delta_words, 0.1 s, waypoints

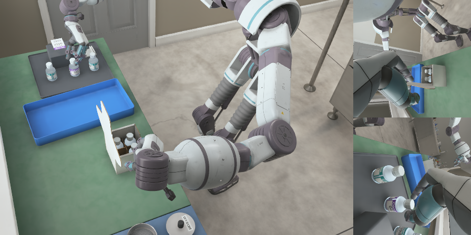R -440 1137 1431, -37 81 -44, 76 0 -65, 20, tips 22 30 153, 22 86 155, 9 54 92. L -84 933 702, -57 76 31, -41 7 -91, 20, tips 22 -30 153, 23 -86 155, 9 -54 93. Base. Camera 1234, 4 73 68, 100 -5 0

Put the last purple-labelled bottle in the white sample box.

R left 1 down 2 near 1 tipaway 0 close 20t500507500i502490500m500500499 L near 1 tipaway 0 close 1t500500501i500500500m500500501 B500500500
